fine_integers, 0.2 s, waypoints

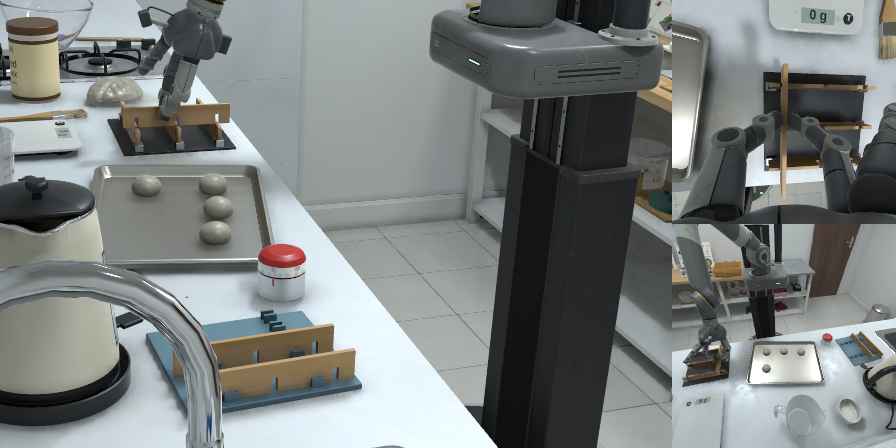R 543 -312 80, 33 -12 -94, -10 -99 9, 1, tips 0 -12 176, 30 125 157, 0 12 177, -30 125 157. Camera 1006 1550 643, -36 -85 -38, -93 38 4
54316,-31186,8008,29842,-1266,5164,59,0,-1233,17583,3034,12509,15652,0,1156,17708,-3034,12508,15652

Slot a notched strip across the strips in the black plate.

54385,-31066,7295,29834,-1255,5160,0,0,-145,17116,3034,12516,15643,0,-85,17201,-3034,12516,15643
